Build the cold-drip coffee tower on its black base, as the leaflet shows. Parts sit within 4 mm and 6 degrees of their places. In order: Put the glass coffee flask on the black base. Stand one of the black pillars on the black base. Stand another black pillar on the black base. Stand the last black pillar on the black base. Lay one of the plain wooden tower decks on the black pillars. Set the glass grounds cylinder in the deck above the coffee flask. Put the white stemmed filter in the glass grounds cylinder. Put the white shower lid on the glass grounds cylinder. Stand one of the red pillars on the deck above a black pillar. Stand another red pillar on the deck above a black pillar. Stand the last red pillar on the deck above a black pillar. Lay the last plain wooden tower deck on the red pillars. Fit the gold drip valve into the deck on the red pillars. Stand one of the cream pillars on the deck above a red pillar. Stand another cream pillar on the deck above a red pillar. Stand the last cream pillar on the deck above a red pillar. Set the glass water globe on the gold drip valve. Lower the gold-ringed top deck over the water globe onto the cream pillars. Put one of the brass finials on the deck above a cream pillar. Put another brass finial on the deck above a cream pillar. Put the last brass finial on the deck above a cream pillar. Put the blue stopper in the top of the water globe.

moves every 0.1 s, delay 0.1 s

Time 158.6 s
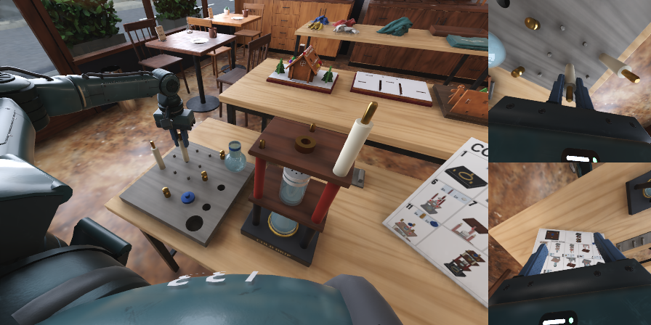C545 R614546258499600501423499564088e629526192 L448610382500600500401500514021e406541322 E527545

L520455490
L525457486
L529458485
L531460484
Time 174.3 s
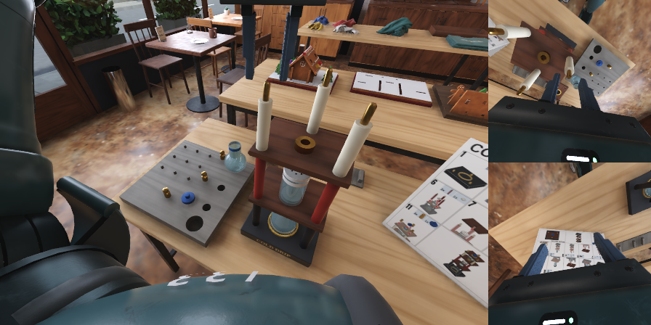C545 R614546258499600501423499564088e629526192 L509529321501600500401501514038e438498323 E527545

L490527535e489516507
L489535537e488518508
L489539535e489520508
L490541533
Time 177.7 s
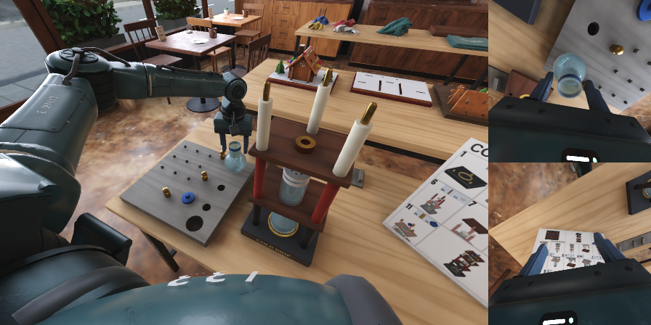C545 R614546258499600501423499564088e629526192 L494611374500600500401500514060e433537335 E527545

hold
hold
hold
L500498500
L500490500
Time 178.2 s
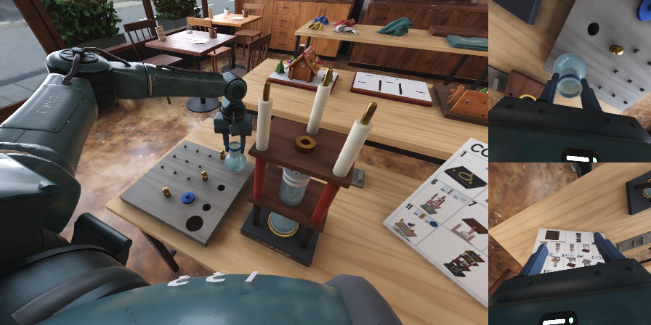C545 R614546258499600501423499564088e629526192 L494611374500600500401500514040e433537335 E527545

L500478501
L501463500
L502453498
L503448495e499476497
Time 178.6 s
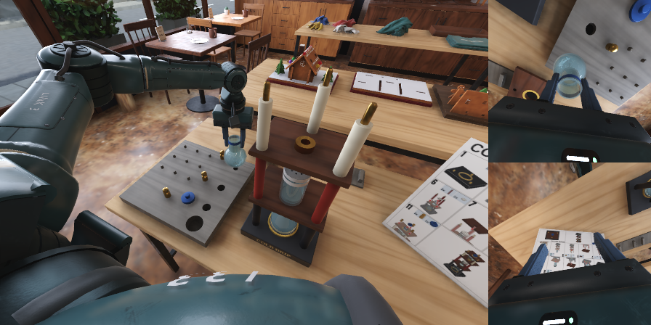C545 R614546258499600501423499564088e629526192 L494603374500600500401500514040e432534334 E527545

L505448492
L508448488
L510450485
L511451484
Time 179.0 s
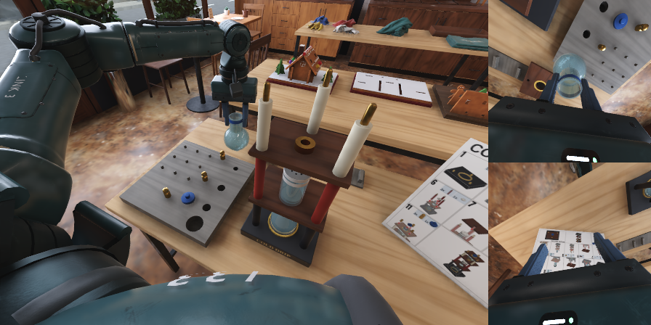C545 R614546258499600501423499564088e629526192 L496581371501600500401501514040e432525333 E527545

L512452482500499500500e508478496
L513453480e509476495
L514453479
L515454478
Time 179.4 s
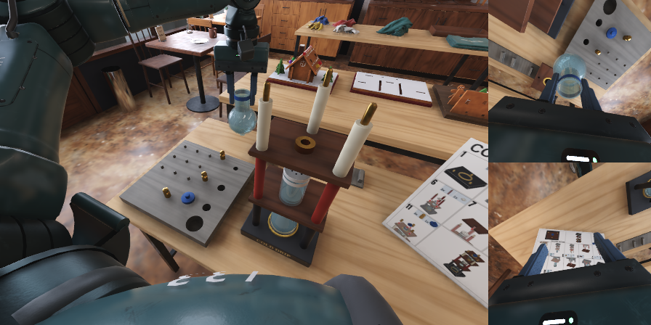C545 R614546258499600501423499564088e629526192 L501560363500600500401500514040e434516331 E527545

L515456477
L516457475
L517457474e517476491
L518458473e518471486
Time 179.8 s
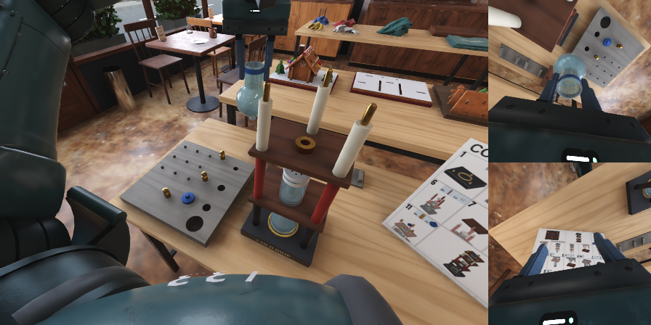C545 R614546258499600501423499564088e629526192 L508541353500600500401500514040e440507328 E527545

L519459471e519469483
L520461470e519468481
L520463469e520470479
L522467466e522476480
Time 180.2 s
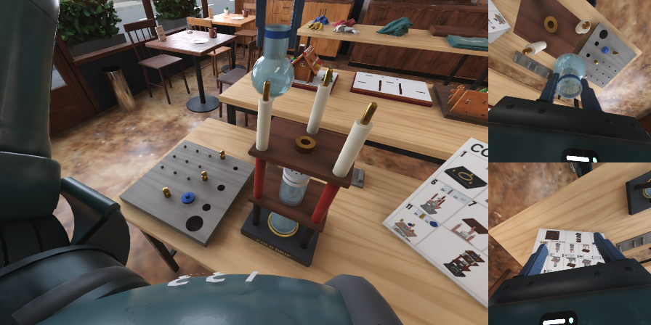C545 R614546258499600501423499564088e629526192 L516523341500600500401500514040e448494321 E527545

L523473464e523482483
L522486466e519487488
L519501471
L514521479500500500500
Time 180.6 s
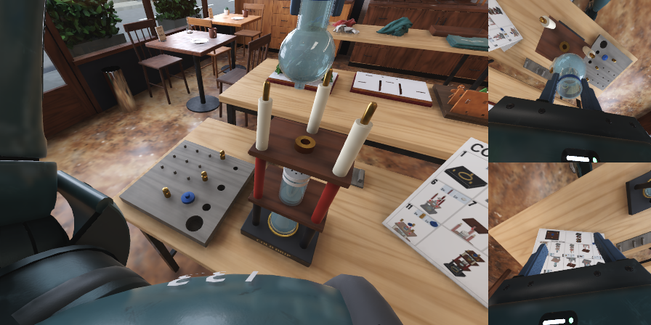C545 R614546258499600501423499564088e629526192 L525512326500600500401500514040e456486314 E527545

L508536488
L503537495
L500528499
L500515500
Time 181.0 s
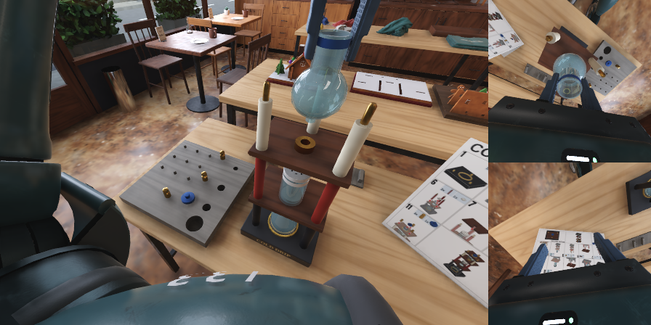C545 R614546258499600501423499564088e629526192 L529524319500600500401500514040e457488316 E527545

L500505500
hold
hold
hold
L500503499e499497498
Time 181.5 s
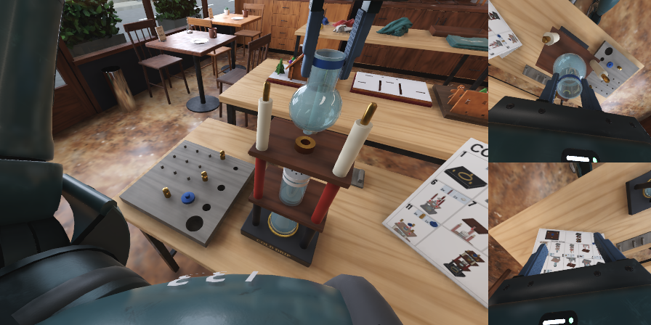C545 R614546258499600501423499564088e629526192 L529528319500600500401500514040e456490318 E527545

L501507498501500500500
L501509499
L500510500
L500511500
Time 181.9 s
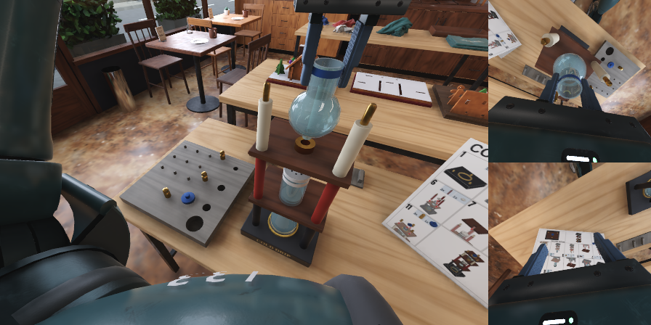C545 R614546258499600501423499564088e629526192 L529532319500600501401500514040e456489318 E527545

L500512499
L500511500
L500510500
L500506500
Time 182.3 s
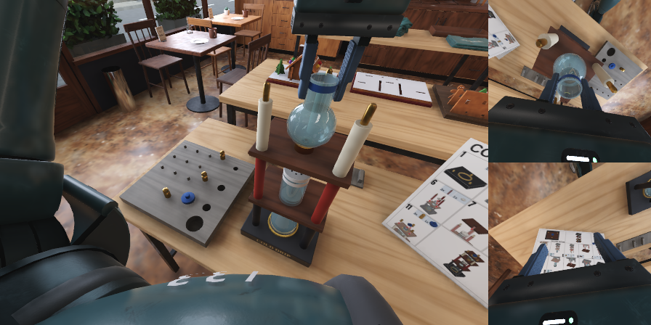C545 R614546258499600501423499564088e629526192 L529537319500600501401500514040e455491319 E527545

hold
L500503500
hold
L500500500
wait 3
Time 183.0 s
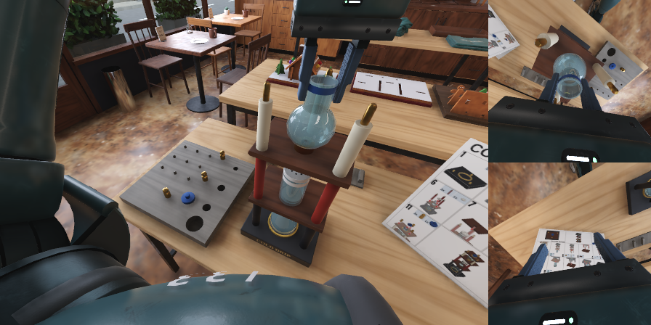C545 R614546258499600501423499564088e629526192 L529537319500600501401500514040e455492320 E527545

L500500500500500500514
hold
hold
hold
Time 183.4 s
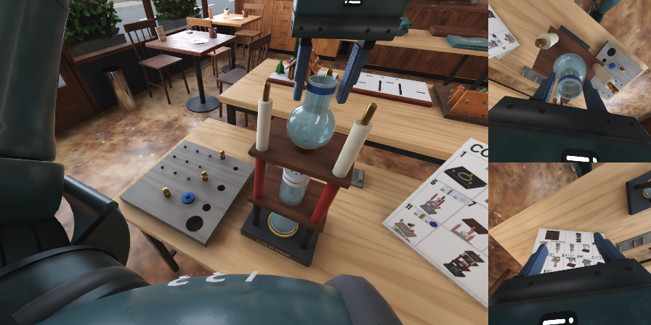C545 R614546258499600501423499564088e629526192 L530537319500600501401500514054e455492320 E527545

hold
L500494500
L500486500
L499476501
L498468503500501500526
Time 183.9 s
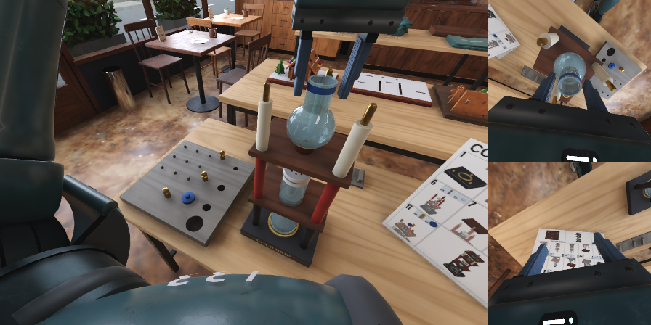C545 R614546258499600501423499564088e629526192 L529534319500600501401500514054e455491319 E527545

L493473511500504500500
L486485520500507500500
L479501530500511500500e484508507
L476514535500515500500e479514511
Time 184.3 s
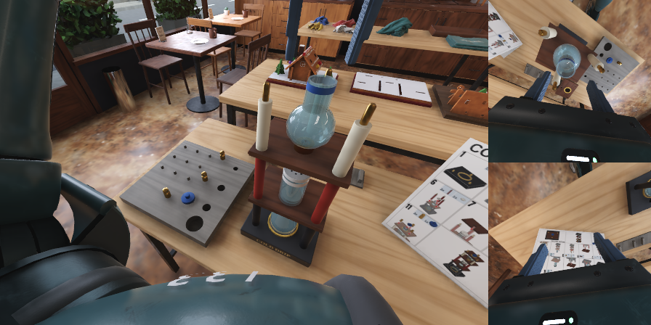C545 R614546258499600501423499564088e629526192 L526524324500600501402500519074e454490318 E527545

L477523534500518501500e479519514
L479527531500518501500e481521514
L480528528500518500500e482520512
L481529527500518500500
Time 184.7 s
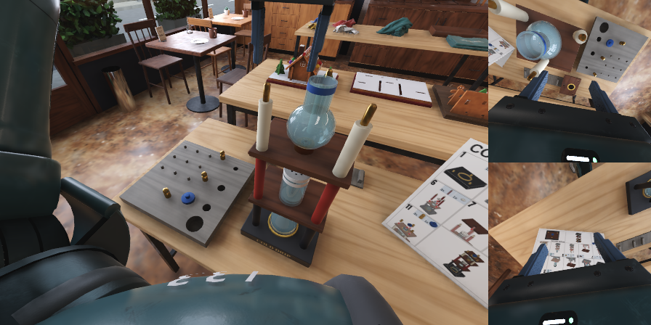C545 R614546258499600501423499564088e629526192 L517532338500600500409500542080e446497323 E527545

L482530526500518500500
L482531526500518501500
L482532525500519501500
L483534525500519500500
